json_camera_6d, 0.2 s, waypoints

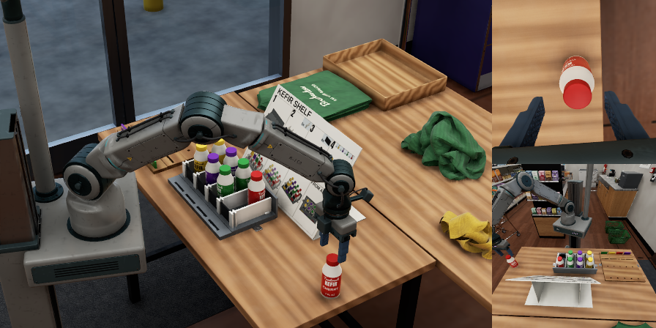R 219 215 1951, 0 82 58, 52 49 -70, 64. Base. Camera 1438, 0 -82 -58
{"arm": {"position": [0.219, 0.215, 1.951], "rotation": [0.855, -0.300, 0.424, 0.519, 0.492, -0.699], "gripper": 0.064}, "base": [0.000, 0.000, 0.000]}

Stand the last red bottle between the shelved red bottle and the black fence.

{"arm": {"position": [0.222, 0.220, 1.950], "rotation": [0.855, -0.303, 0.422, 0.519, 0.488, -0.702], "gripper": 0.064}, "base": [0.000, 0.000, 0.000]}
